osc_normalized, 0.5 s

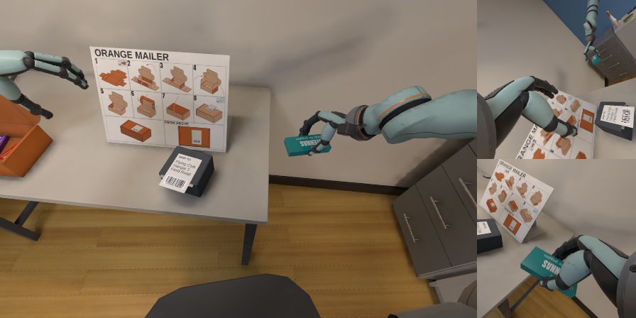R 424 -228 201, 0 41 -91, 100 0 0, 40, tips 13 10 104, 18 63 105, 4 63 105. L 461 239 346, 18 -38 -91, -38 83 -42, 69, tips 13 2 104, 18 -80 105, 3 -80 105. Base. Head -8 49. Camera 112 -12 587, 59 -10 -80, -15 -99 1

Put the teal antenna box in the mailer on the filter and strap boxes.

[-0.001, -0.004, -0.001, 0.000, 0.000, 0.000, 0.38, -0.011, 0.001, 0.000, 0.000, 0.000, 0.000, 0.000, 0.000, 0.000, -0.001, -0.005, 0.001, 0.000, 0.000, 0.000, -0.73, 0.000, 0.000, 0.000, 0.000, 0.000, 0.000, 0.000, 0.000, 0.000, 0.088, 0.609, -0.048, 0.000, 0.000]
